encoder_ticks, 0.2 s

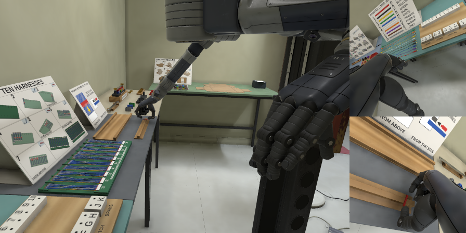R joints 100 81 -143 67 -7 3 109, 278 -642 11, 0 0 -100, 85 -53 0, 20, tips 17 23 107, 17 72 108, 7 44 74, -10 40 66, -22 39 59. L joints -5 85 90 131 -54 -113 -118, 302 380 274, 0 0 -100, -100 0 0, 96, tips 15 12 123, 21 -106 124, 4 -106 125, -13 -107 122, -28 -104 102. Torso joints 652. Base. Camera 559 603 411, -33 -90 -28, -94 33 4
3188,2974,421,2814,1970,2080,3289,20,17,23,107,17,72,108,7,44,74,-10,40,66,-22,39,59,1988,3020,3068,3534,1428,762,710,96,15,12,123,21,-106,124,4,-106,125,-13,-107,122,-28,-104,102,652,0,0,2048

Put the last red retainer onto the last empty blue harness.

3187,2961,423,2804,1968,2079,3284,20,17,23,106,16,71,108,7,44,74,-10,40,66,-21,39,59,1988,3020,3068,3534,1429,762,710,96,15,12,123,21,-106,124,4,-106,125,-13,-107,122,-28,-104,102,652,0,0,2048
